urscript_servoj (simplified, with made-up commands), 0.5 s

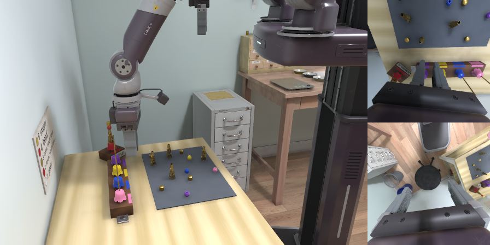R joints -11 7 6 134 0 33 11, 322 -138 330, 0 0 -100, 0 100 0, 94. L joints 12 45 56 46 0 33 -5, 491 280 70, 0 0 -100, -13 99 0, 22. Torso joints 834. Base. Camera 285 980 431, 9 -92 -37, -100 -9 -2
right: servoj([-0.1913, 0.1165, 0.1039, 2.3411, -0.0001, 0.5802, 0.1914])
right: rq_move(0)
left: servoj([0.2095, 0.7915, 0.9794, 0.7964, 0.0028, 0.5707, -0.0801])
left: rq_move(196)
set_torso([0.834])
set_base([0.000, 0.000, 0.0000])

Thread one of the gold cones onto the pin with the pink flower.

right: servoj([-0.1905, 0.1190, 0.1039, 2.3389, 0.0001, 0.5800, 0.1904])
left: servoj([0.3331, 0.5336, 1.2073, 1.0536, 0.0042, 0.3531, -0.0059])
set_base([0.000, 0.000, -0.0001])
